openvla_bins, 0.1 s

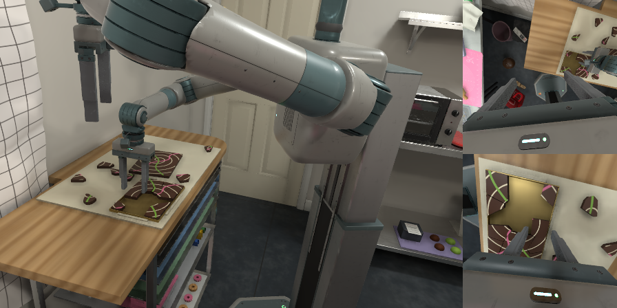R -333 113 1151, -10 91 40, -98 -17 13, 62. L -286 -104 726, -10 91 40, -14 -41 90, 128. Base. Camera 634, 10 -91 -40

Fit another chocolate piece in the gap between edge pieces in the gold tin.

119 120 137 128 131 129 123 128 128 128 128 128 128 255 128 128 128
